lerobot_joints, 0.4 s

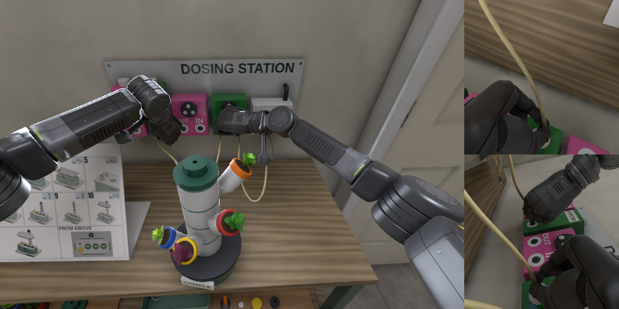R joints 81 18 -69 62 108 -30 -81, 701 34 196, 68 34 -65, -6 91 41, 0, tips 18 39 123, 17 55 125, 6 45 63, -10 43 56, -22 41 51. L joints 95 30 -83 72 61 -76 -76, 688 239 193, 68 58 -44, -3 62 78, 0, tips 14 -42 122, 16 -56 126, 7 -45 63, -10 -43 56, -22 -42 51. Torso joints 248. Base. Head 0 33. Camera 122 1 550, 79 0 -61, 0 -100 0
{"right_j1.pos": 81.0, "right_j2.pos": 18.2, "right_j3.pos": -69.2, "right_j4.pos": 61.6, "right_j5.pos": 108.3, "right_j6.pos": -30.3, "right_j7.pos": -80.6, "right_grip.pos": 0, "right_thumb_x.pos": 17.6, "right_thumb_y.pos": 38.7, "right_thumb_z.pos": 123.4, "right_index_x.pos": 16.7, "right_index_y.pos": 54.9, "right_index_z.pos": 125.5, "right_middle_x.pos": 6.2, "right_middle_y.pos": 45.0, "right_middle_z.pos": 63.2, "right_ring_x.pos": -10.4, "right_ring_y.pos": 42.7, "right_ring_z.pos": 55.9, "right_little_x.pos": -21.9, "right_little_y.pos": 41.5, "right_little_z.pos": 50.9, "left_j1.pos": 95.3, "left_j2.pos": 29.9, "left_j3.pos": -82.9, "left_j4.pos": 72.1, "left_j5.pos": 61.0, "left_j6.pos": -75.6, "left_j7.pos": -75.9, "left_grip.pos": 0, "left_thumb_x.pos": 14.3, "left_thumb_y.pos": -42.1, "left_thumb_z.pos": 122.0, "left_index_x.pos": 16.3, "left_index_y.pos": -56.2, "left_index_z.pos": 126.2, "left_middle_x.pos": 6.6, "left_middle_y.pos": -45.4, "left_middle_z.pos": 62.7, "left_ring_x.pos": -9.7, "left_ring_y.pos": -43.4, "left_ring_z.pos": 55.5, "left_little_x.pos": -22.1, "left_little_y.pos": -42.2, "left_little_z.pos": 50.9, "t1.pos": 247.9, "forward.pos": 0.0, "left.pos": 0.0, "turn_left.pos": 0.0, "pan.pos": 0.0, "tilt.pos": 33.1}

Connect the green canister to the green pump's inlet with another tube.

{"right_j1.pos": 81.4, "right_j2.pos": 18.3, "right_j3.pos": -70.1, "right_j4.pos": 61.1, "right_j5.pos": 108.8, "right_j6.pos": -28.8, "right_j7.pos": -80.9, "right_grip.pos": 0, "right_thumb_x.pos": 21.4, "right_thumb_y.pos": 78.6, "right_thumb_z.pos": 98.8, "right_index_x.pos": 25.9, "right_index_y.pos": 13.4, "right_index_z.pos": 97.4, "right_middle_x.pos": 6.2, "right_middle_y.pos": 44.7, "right_middle_z.pos": 63.6, "right_ring_x.pos": -10.7, "right_ring_y.pos": 43.1, "right_ring_z.pos": 55.7, "right_little_x.pos": -21.5, "right_little_y.pos": 41.5, "right_little_z.pos": 50.8, "left_j1.pos": 95.4, "left_j2.pos": 29.9, "left_j3.pos": -82.9, "left_j4.pos": 72.4, "left_j5.pos": 61.1, "left_j6.pos": -75.8, "left_j7.pos": -75.7, "left_grip.pos": 0, "left_thumb_x.pos": 21.3, "left_thumb_y.pos": -77.1, "left_thumb_z.pos": 101.0, "left_index_x.pos": 25.7, "left_index_y.pos": -11.5, "left_index_z.pos": 95.6, "left_middle_x.pos": 6.6, "left_middle_y.pos": -45.5, "left_middle_z.pos": 62.8, "left_ring_x.pos": -9.8, "left_ring_y.pos": -43.6, "left_ring_z.pos": 55.4, "left_little_x.pos": -21.6, "left_little_y.pos": -41.8, "left_little_z.pos": 51.2, "t1.pos": 247.7, "forward.pos": -0.1, "left.pos": 0.0, "turn_left.pos": 0.0, "pan.pos": 0.1, "tilt.pos": 32.9}
